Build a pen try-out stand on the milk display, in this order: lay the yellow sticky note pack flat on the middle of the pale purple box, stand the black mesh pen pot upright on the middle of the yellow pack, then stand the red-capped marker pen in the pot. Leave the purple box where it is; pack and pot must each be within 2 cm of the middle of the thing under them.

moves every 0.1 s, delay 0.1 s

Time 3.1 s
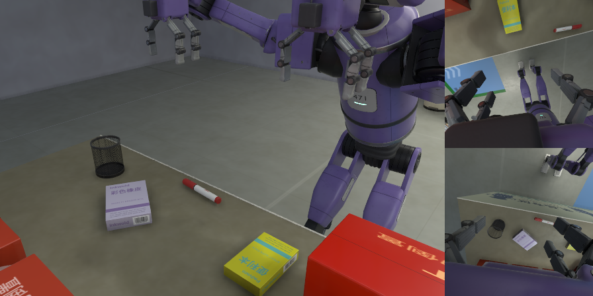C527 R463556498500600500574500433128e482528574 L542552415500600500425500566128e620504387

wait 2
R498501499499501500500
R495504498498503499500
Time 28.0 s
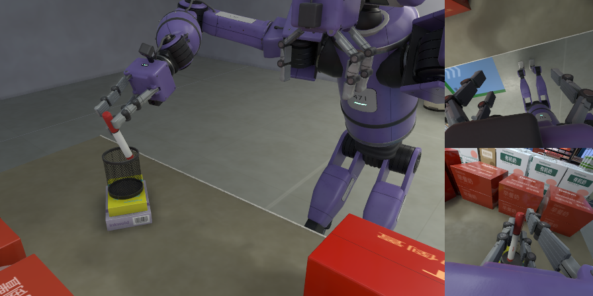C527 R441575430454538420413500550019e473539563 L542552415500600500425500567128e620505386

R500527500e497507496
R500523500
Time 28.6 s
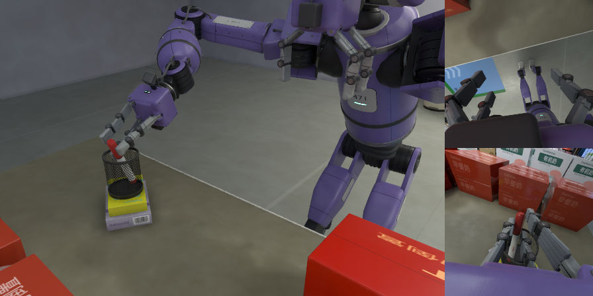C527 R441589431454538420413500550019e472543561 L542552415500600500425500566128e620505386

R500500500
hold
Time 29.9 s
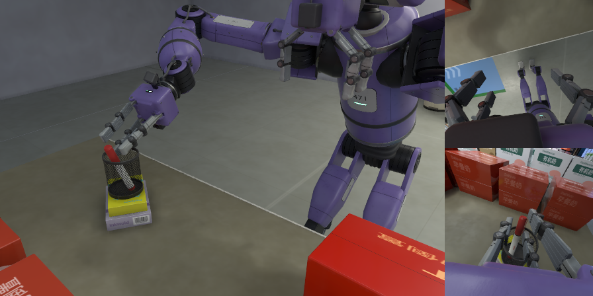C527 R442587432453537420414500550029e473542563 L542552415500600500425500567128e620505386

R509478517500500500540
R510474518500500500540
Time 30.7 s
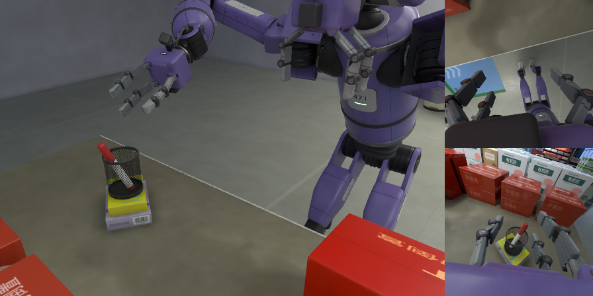C527 R450568445453537420413500550072e484526577 L542552415500600500425500566128e620505386

R499500499500500500540
R500501500500500500524
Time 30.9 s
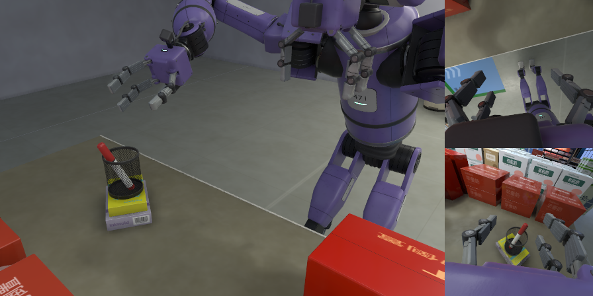C527 R450567446453537420413500550104e485526577 L542552415500600500425500566128e620505386

R500500500
R500500500
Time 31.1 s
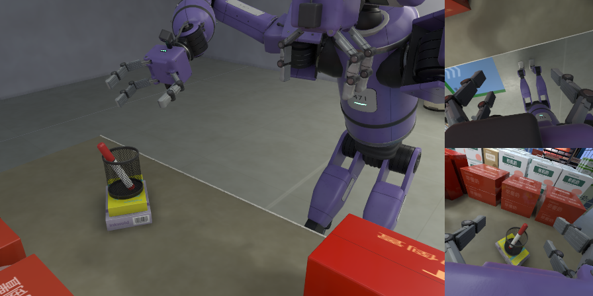C527 R450568446454537420413500550128e485526577 L542552415500600500425500566128e620505386

hold
hold
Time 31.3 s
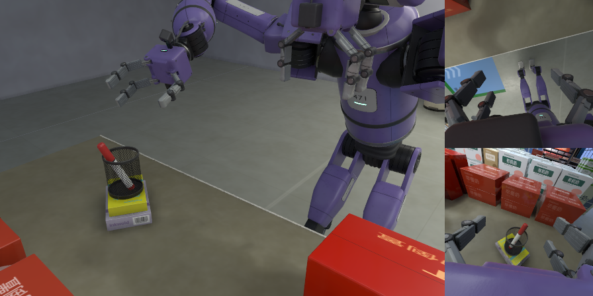C527 R450567446453537420413500550128e485526577 L542552415500600500425500567128e620505386

hold
hold
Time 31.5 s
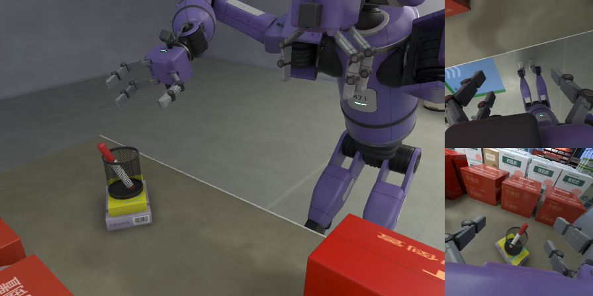C527 R450568446453537420413500550128e485526577 L542552415500600500425500566128e620505386

hold
hold
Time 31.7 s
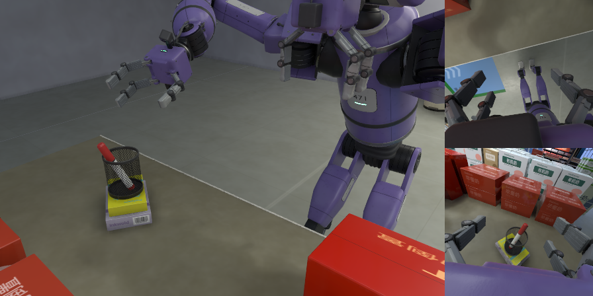C527 R450568446453537420413500550128e485526577 L542552415500600500425500566128e620505386

hold
hold
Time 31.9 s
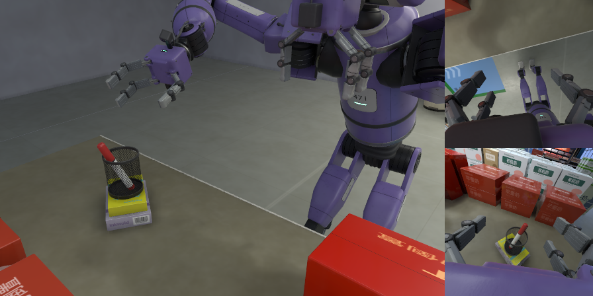C527 R450568446453537420413500550128e485526577 L542552415500600500425500566128e620505386

done
